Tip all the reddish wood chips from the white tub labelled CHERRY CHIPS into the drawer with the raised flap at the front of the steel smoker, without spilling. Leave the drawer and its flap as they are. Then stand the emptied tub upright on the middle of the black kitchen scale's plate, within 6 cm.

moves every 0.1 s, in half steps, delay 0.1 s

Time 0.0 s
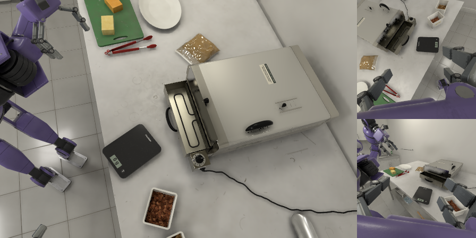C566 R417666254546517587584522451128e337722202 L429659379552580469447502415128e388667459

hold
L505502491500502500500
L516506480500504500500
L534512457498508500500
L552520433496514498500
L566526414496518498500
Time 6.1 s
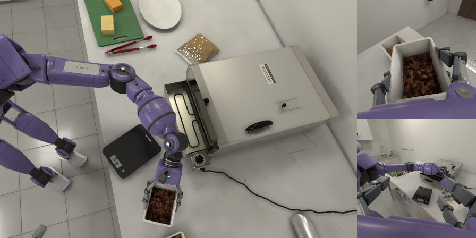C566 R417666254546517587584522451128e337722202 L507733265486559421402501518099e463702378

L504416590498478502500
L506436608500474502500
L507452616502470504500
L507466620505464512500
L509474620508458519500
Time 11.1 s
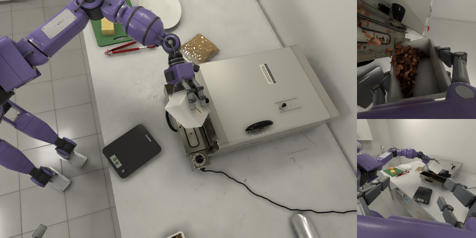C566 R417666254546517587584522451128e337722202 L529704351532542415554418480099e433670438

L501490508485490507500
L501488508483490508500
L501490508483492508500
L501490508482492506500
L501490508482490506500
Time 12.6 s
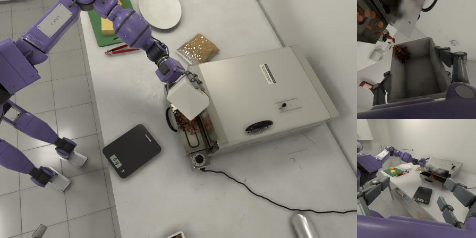C566 R417666254546517587584522451128e337722202 L528699360554495416563436544099e425665443

L497502506488496499500
L498502502494500501500
hold
hold
hold
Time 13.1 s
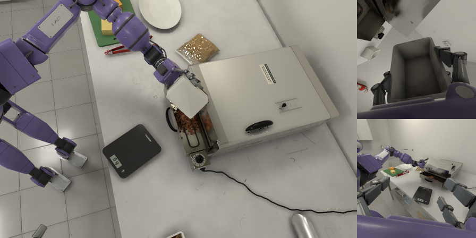C566 R417666254546517587584522451128e337722202 L527700361557489418562440551099e425666443

hold
hold
hold
hold
L494500497506500499500
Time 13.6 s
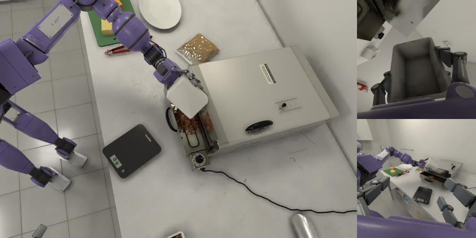C566 R417666254546517587584522451128e337722202 L527700361557489418562440551099e425666443

L487500491516504497500
L474500482530510495500
L464502477541514492500
L455502474547518490500
L453504472551522487500e478478504
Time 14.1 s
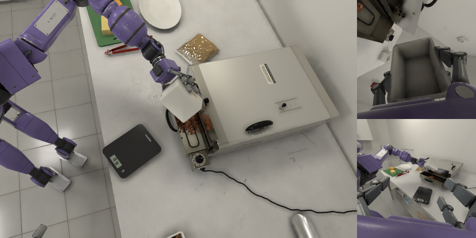C566 R417666254546517587584522451128e337722202 L521700357550507414561426529099e422662444

L455504470551526483500
L457504470549528482500
L455508472548530480500
L455508472546532478500
L457508472542534476500
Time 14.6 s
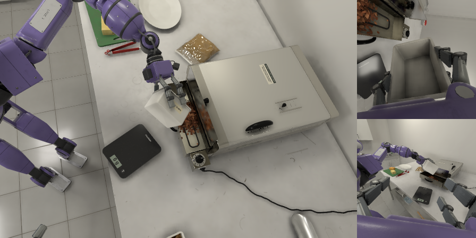C566 R417666254546517587584522451128e337722202 L508701349532541415547415477099e418656444

L459510472538538474500
L461510473536540473500
L463512473532540471500
L463512473527542469500
L464514475525542468500
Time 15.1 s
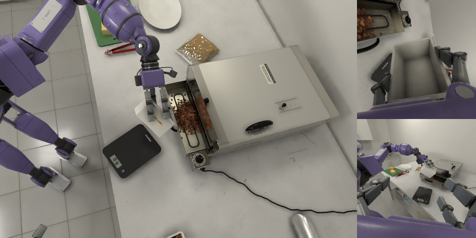C566 R417666254546517587584522451128e337722202 L497704341516562424509422438099e422656441

L466514475521544468500
L466516475517546468500
L468518475513546467500
L470522475509546467500
L472524476507548467500
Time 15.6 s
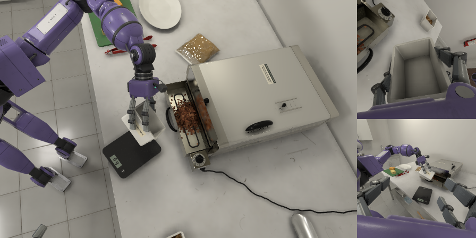C566 R417666254546517587584522451128e337722202 L488709334507572431457439433099e427664441

L472526478503548468500
L474530480501546466500
L476534480497546466500
L476538482495546466500
L478542484491546467500
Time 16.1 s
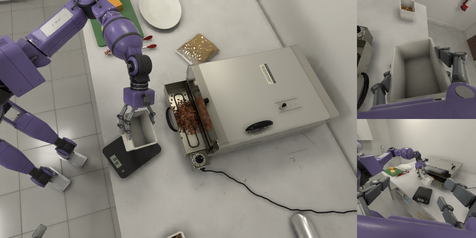C566 R417666254546517587584522451128e337722202 L481717329499571430416461462099e431670440

L483548488489546465500e506516499
L485556487485546465500
L487564489481544466500
L491574493479540468500
L496574496484528477500
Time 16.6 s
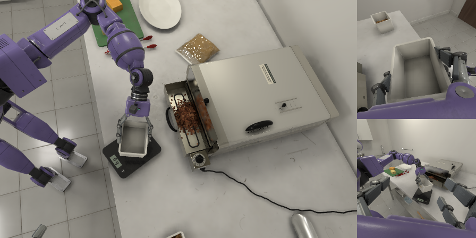C566 R417666254546517587584522451128e337722202 L476733325489563423401490506099e433678440

L498570498491516487500
L498554498
L498538500500502498500
L500522500
L500514500
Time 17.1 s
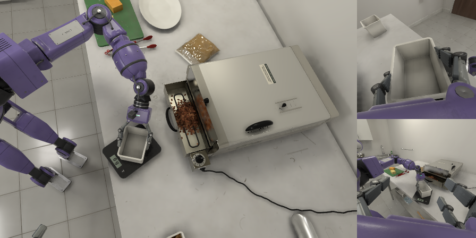C566 R417666254546517587584522451128e337722202 L476748325486559420401500517099e435691439

hold
hold
hold
L500500502500500500529
hold
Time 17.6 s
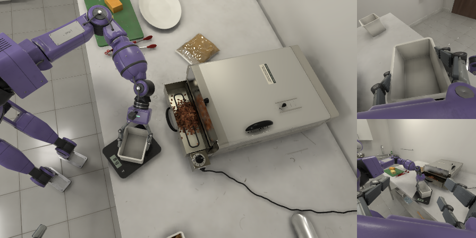C566 R417666254546517587584522451128e337722202 L476749325486559420401500517099e435692439

L500500500
hold
hold
hold
hold
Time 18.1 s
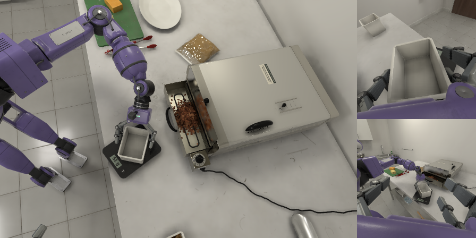C566 R417666254546517587584522451128e337722202 L476749325486559420401500517128e435692439

hold
L500492504
L501480510
L504456518
L504428526
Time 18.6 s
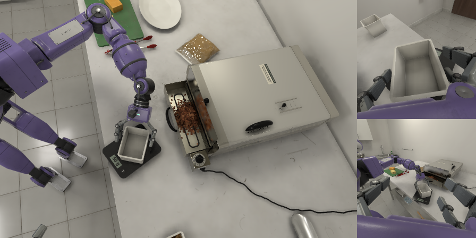C566 R417666254546517587584522451128e337722202 L476746326486559420401500517128e435690440

L505410532
L505402530
L504400526
L504402522
L503418516e475430490
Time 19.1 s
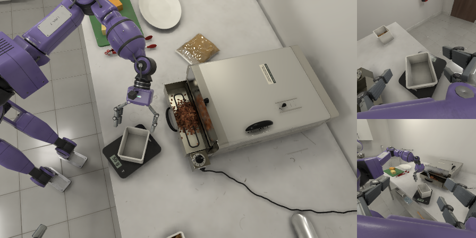C566 R417666254546517587584522451128e337722202 L477720334486559420401500517128e428668441

L501442508
L500470504
L502490502
hold
L500500500
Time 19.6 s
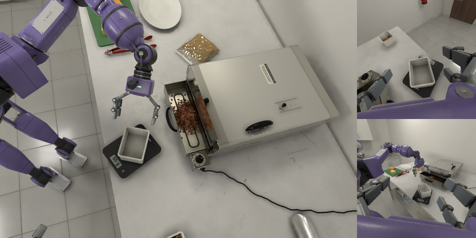C566 R417666254546517587584522451128e337722202 L478710336486559420401500517128e424656439

hold
hold
hold
hold
hold
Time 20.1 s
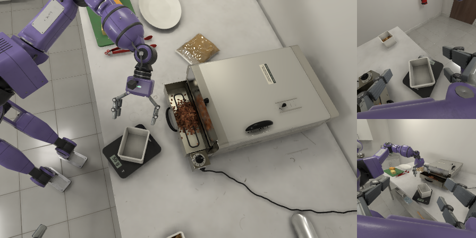C566 R417666254546517587584522451128e337722202 L478710336486559420401500517128e424656439

hold
hold
hold
hold
hold
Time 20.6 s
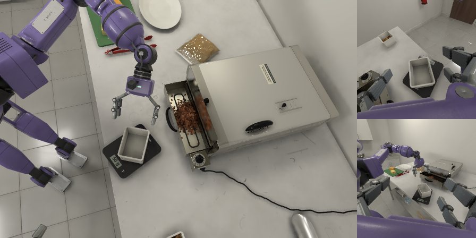C566 R417666254546517587584522451128e337722202 L478710336486559420401500517128e424657439

hold
hold
hold
hold
hold
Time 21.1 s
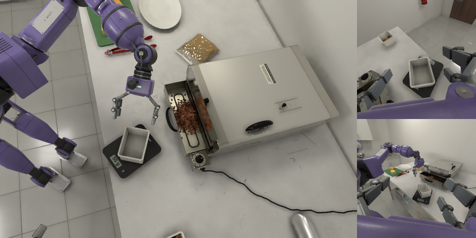C566 R417666254546517587584522451128e337722202 L478710336486559420401500517128e424657439

done
